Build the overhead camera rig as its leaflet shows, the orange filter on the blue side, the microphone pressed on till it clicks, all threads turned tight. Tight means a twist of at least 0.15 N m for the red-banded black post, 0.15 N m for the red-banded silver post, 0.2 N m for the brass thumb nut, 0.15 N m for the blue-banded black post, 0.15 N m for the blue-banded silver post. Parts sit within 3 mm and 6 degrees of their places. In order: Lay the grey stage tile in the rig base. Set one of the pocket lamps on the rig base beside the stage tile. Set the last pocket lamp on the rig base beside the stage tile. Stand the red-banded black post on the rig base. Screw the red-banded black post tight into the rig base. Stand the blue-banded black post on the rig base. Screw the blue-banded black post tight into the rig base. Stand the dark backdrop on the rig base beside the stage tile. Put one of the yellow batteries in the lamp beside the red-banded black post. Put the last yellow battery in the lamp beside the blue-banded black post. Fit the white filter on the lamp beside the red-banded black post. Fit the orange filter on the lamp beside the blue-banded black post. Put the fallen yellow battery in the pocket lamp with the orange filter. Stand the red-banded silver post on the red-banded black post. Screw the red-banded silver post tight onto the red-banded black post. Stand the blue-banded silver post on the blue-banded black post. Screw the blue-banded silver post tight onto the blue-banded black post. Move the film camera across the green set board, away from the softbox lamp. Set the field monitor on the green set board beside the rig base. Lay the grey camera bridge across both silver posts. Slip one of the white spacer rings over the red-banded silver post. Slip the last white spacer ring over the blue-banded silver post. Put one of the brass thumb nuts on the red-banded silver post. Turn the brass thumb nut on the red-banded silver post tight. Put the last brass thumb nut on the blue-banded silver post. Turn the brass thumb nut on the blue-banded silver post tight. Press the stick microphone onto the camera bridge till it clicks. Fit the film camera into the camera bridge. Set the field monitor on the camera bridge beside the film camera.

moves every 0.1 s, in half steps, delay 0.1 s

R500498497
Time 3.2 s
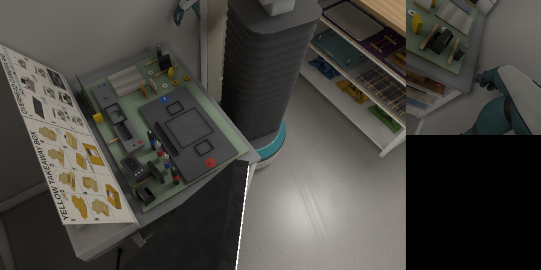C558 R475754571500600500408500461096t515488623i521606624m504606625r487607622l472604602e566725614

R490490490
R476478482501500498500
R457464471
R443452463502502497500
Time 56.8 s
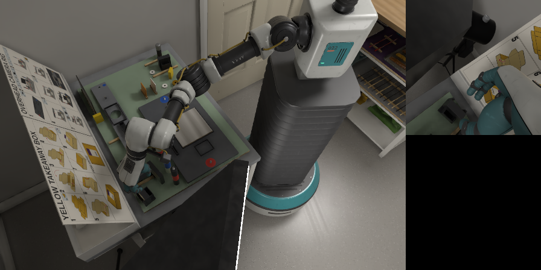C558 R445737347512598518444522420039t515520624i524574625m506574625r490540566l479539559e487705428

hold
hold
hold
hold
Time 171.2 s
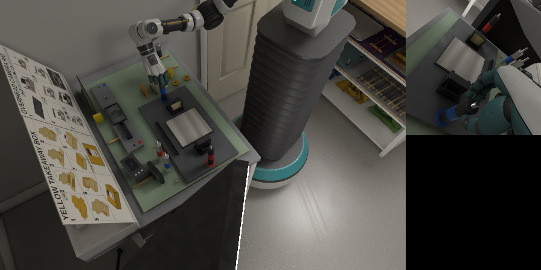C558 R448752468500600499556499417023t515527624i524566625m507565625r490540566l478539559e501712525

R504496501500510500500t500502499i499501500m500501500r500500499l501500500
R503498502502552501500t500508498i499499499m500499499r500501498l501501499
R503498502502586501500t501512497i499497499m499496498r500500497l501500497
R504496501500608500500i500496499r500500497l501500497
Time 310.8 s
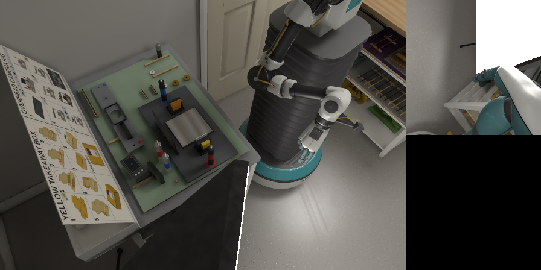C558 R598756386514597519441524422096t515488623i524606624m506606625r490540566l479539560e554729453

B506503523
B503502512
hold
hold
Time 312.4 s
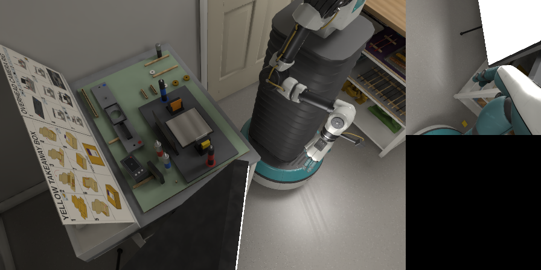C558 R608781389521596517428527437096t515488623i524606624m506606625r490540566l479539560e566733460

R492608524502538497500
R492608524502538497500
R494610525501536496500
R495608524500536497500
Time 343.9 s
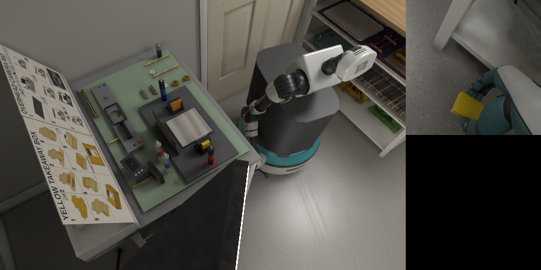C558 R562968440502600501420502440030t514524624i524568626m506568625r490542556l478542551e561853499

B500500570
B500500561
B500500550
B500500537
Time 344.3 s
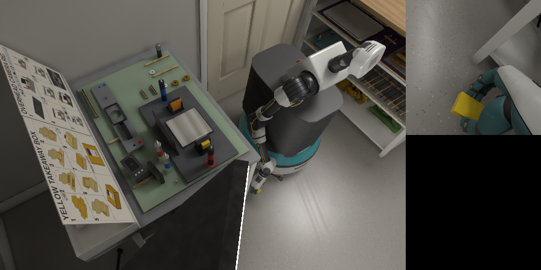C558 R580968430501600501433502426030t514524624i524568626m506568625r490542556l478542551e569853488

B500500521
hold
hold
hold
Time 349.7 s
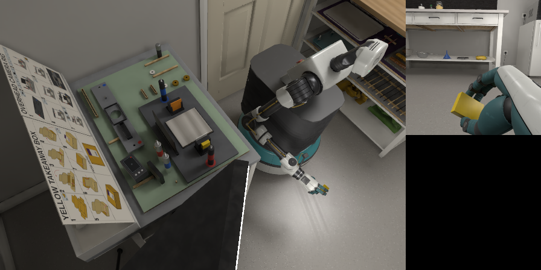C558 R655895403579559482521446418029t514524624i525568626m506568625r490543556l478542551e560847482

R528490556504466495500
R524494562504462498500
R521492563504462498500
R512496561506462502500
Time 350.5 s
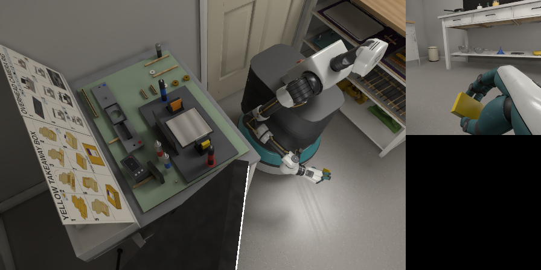C558 R661895426576560524558453433029t514524624i525568626m506568625r490543556l478542551e561848485

R467520511509488534500
R463520503510494537500
R461518496510500537500
R459514492508504536500
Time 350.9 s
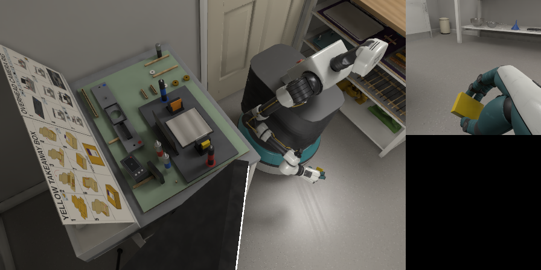C558 R654900429558573536573474437029t514524624i525568626m506569625r490543556l478542551e561847486

R457510488507508538500
R454506481504512538500
R454504478503516537500
R453500475501518536500t504523493
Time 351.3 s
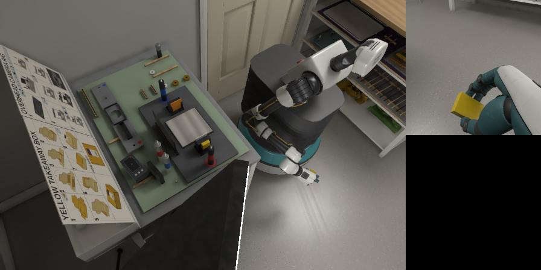C558 R644904427540584538573496432029t514524624i525568626m506569625r490543556l478542551e560846487

R453494475501522533500
R453490473497524530500
R454486471496526529500
R457482471494526525500
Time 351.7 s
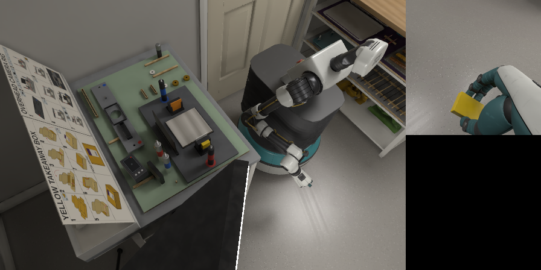C558 R634904421525591534562512422029t515524624i525568626m506569625r490543556l478542551e559846487

R457478471492528524500
R457476471491530523500
R457472471491532523500
R457470471489532522500
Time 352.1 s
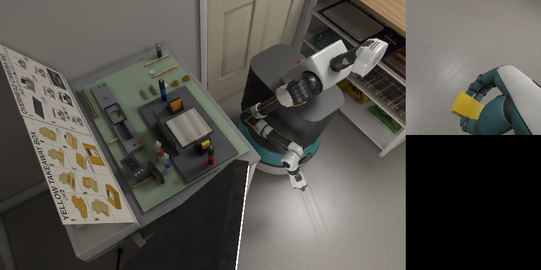C558 R625900415515596525543517411029t515524624i525568626m506569625r490543556l478542551e559845488

R459466472486532519500
R460462473485530516500
R463462475485530514500
R476472485488520509500
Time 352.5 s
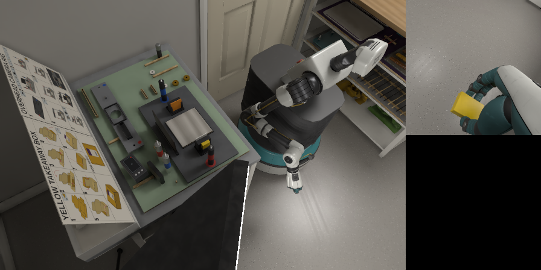C558 R616894408506599515520513403029t515524624i525568626m506569625r490543556l478542551e558845489

R491488496
hold
hold
hold
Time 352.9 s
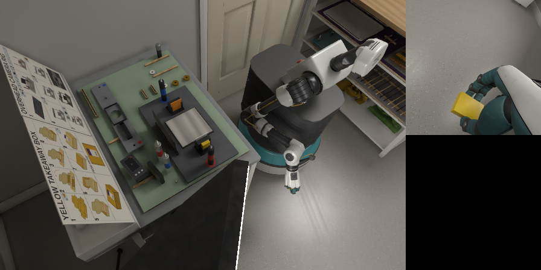C558 R613891406504599509510509401029t515524624i525568626m506569625r490543556l478542551e558845489

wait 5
R502490501
R502482501e504490501
R503472500e506480502
R501464498e509472504
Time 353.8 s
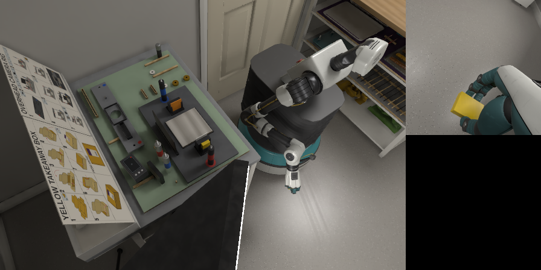C558 R613889406504599509511509401029t515524624i525568626m506569625r490543556l478542551e559845489

R500462500500500500500e511468506
R502456501t502522494e512462507
R502450501498500499500e511458508
R499444502e508456506
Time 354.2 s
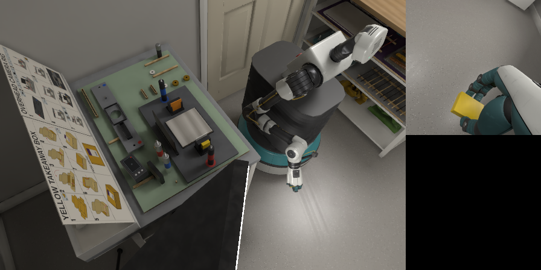C558 R613881405504600509511509401029t515524624i525568626m506569625r490543556l478542551e561838490

R500438500e504454501
R500444503e509454502
R500450503e511456506
R500452503e511454506
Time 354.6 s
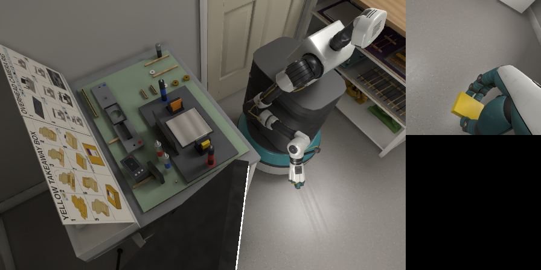C558 R614870405505600508511508401030t515524624i525568626m506569625r490543556l478542551e562829491

R500454500e509454504
R500452500e509454504
R499452502e508454503
R500454503e506454505
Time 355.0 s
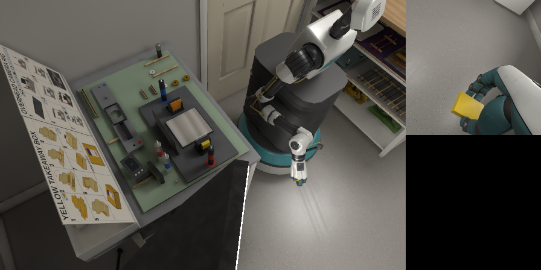C558 R614861405505600508511508401030t515524624i525568626m506569625r490543556l478542551e565820493

R500454503e506454505
R502452501e508454503
R500450500e506454502
R500452500e504454501
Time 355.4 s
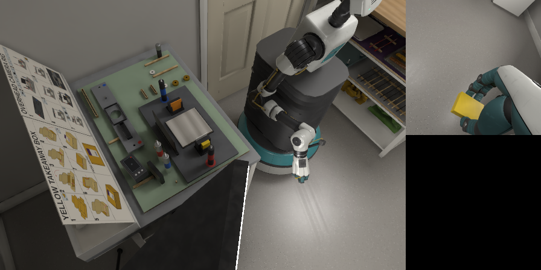C558 R614852405505600509511508401030t515524624i525568626m506569625r490543556l478542551e566811494

R500454503e503454502
R500456503e505454504
R500452503e503454502
R499452502e502454501
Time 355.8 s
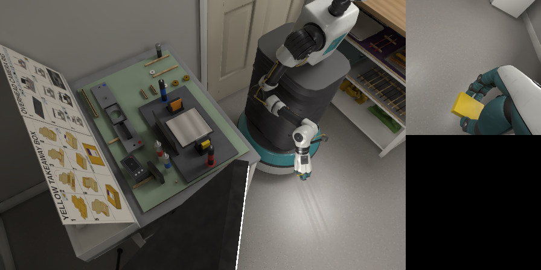C558 R613844405505600509511508401030t515524624i525568626m506569625r490543556l478542551e568802494

R500452503e502454501
R500454503e504454501
R500452503e503454500
R499452502e503454500
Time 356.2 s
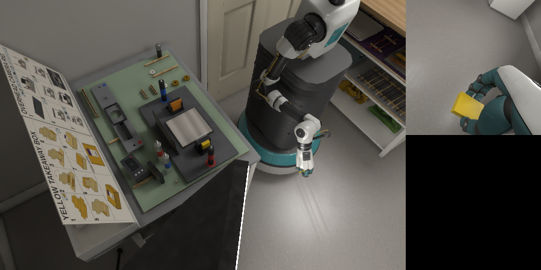C558 R613835405505600509511508401030t515524624i525568626m506569625r490543556l478542551e568792495

R499456502e503454500
R500452503e503454500
R500454503e503456500
R502456501e503456500
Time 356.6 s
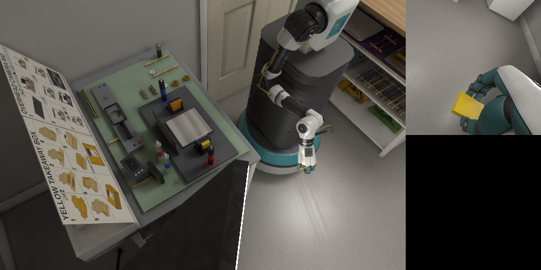C558 R613826406505600508511508401030t515524624i525568626m506569625r490543556l478542551e569783495

R500456500502500501500e503454500
R502452501e501452498
R500448503e500452500
R500452503e499454502
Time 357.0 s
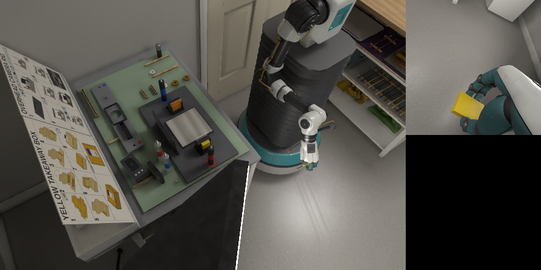C558 R613817406504599509511509401030t515524624i525568626m506569625r490543556l478542551e570774496

R499454502e499454502
R502454501e500454500
R502454501e500454500
R502454501e500454500
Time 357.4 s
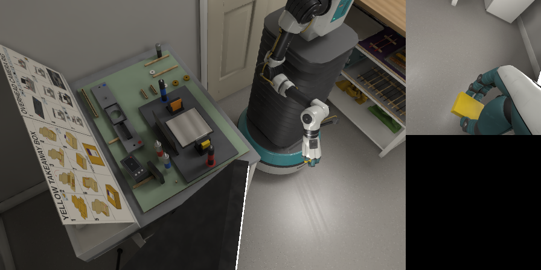C558 R613808406504599509511509401030t515524624i525568626m506569625r490543556l478542551e570765496

R500452503i497486496e500454500
R500454503e500454500
R502456501e500454500
R502458501e501454498
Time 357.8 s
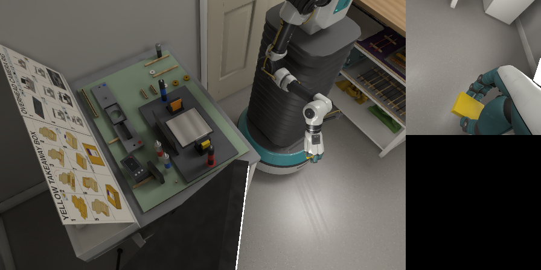C558 R613799406504599509511509401030t515524624i524568626m506568625r490543556l478542551e571756496

R502462501e500454500
R502468501e500458500
R502476501e500468500
R502484501e498482499
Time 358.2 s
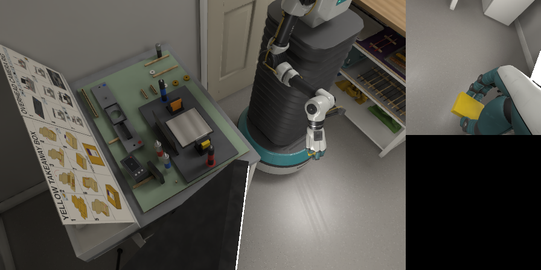C558 R613793406504599509511509401030t515524624i524568626m506568625r490543556l478542551e571747497

Re498494499
R500494500
hold
hold
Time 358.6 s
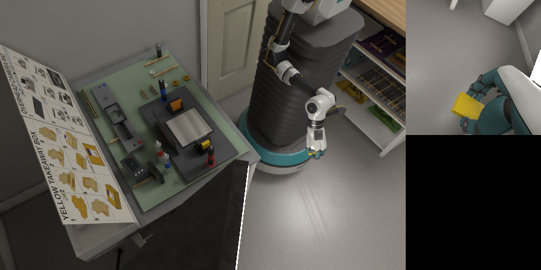C558 R613792406504599509511509401030t515524624i524568626m506568625r490543556l478542551e571745497

hold
R500488497500496507500
R496482495498492513500
R494474491496488519500
R493470490492486524500
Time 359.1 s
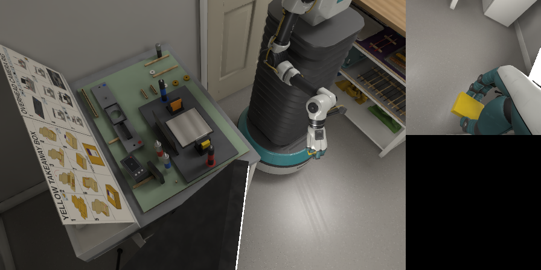C558 R612790405500600509513509401030t515524624i524568626m506568625r490543556l478542551e572745496

R492468487493482527500
R491466486491480528500
R490468487493482527500
R490470490493484527500
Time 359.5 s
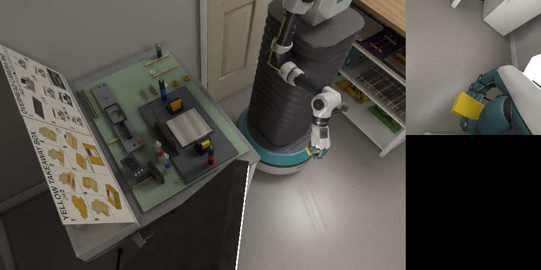C558 R609785402482598503523507403030t515524624i524568626m506568625r490543556l478542551e576745495

R492474491495486524500t501522494i499486496
R496478492495490516500
R498486496497494510500
hold
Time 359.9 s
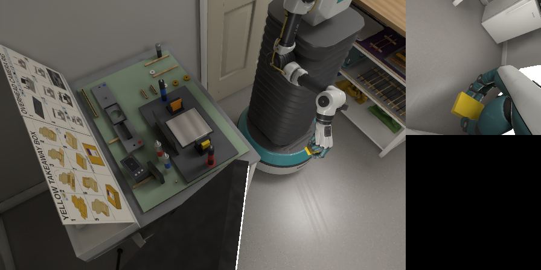C558 R607780400467594496531507405029t514524624i525568626m506568625r490543556l478542551e579746494

hold
hold
R502492501
R502478501e494482498
R502462501e494464498
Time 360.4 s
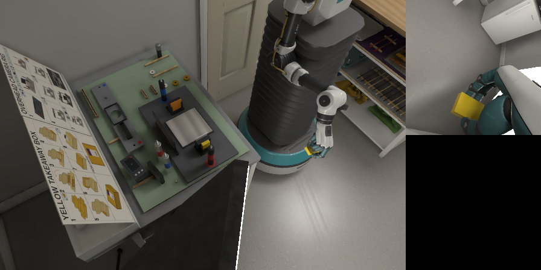C558 R607779400465593495532507405029t514523624i525567626m506569625r490543556l478542551e579746494

R503454500e496450499
R502464501e496458499
R500480503t504522494m499491497e494476501
R500494503
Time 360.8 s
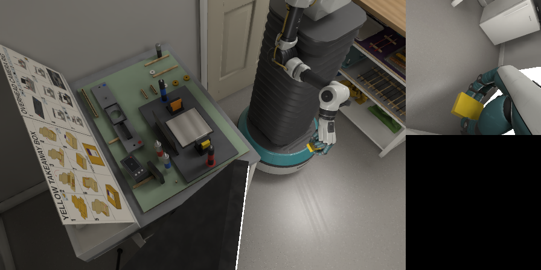C558 R607772400465594495532507405029t514524624i525567626m506569625r490543556l478542551e579738494

hold
hold
hold
hold
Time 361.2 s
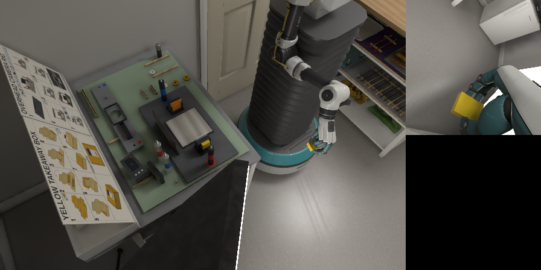C558 R607772400465593495532507405030t515523624i525568626m506568625r490543556l478542551e579737494

B500500499
B499500493
B497499482
B496498470
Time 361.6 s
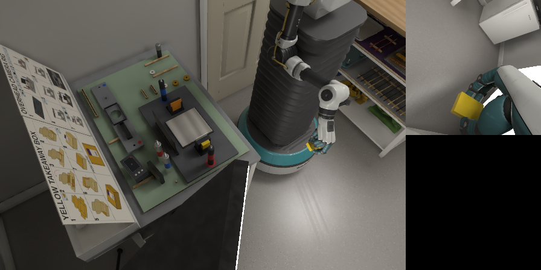C558 R605772400465593496531507405030t515523624i525568626m506568625r490543556l478542551e579737494

B494497459
B493497449
B491496439
B490496431
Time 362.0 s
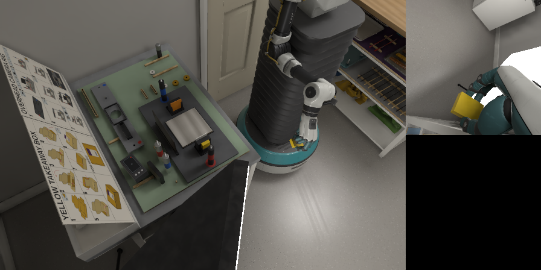C558 R586772404465594500519507402030t515523624i525568626m506568625r490543556l478542551e573737500

B489496424
B489496421
B488495418
B488495417
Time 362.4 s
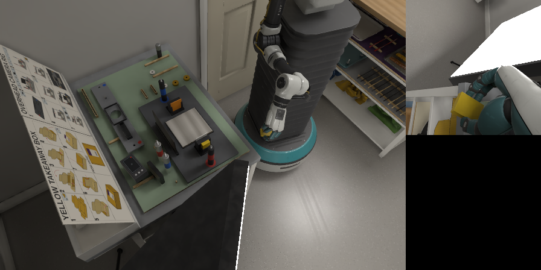C558 R556771418465594508497507400030t515523624i525568626m506568625r490543556l478542551e564737513

B488495417
B488496419
B489496423
B490496429
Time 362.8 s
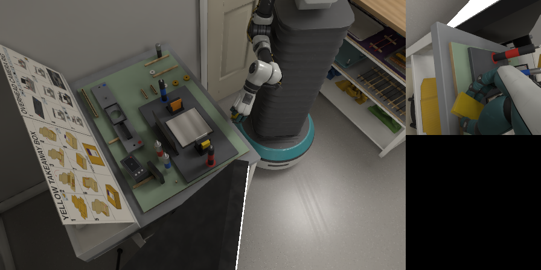C558 R527772439468594516474507404030t515523624i525568626m506568625r490543556l478542551e557737530

B491496436
B492497445
B494498455
B495498466
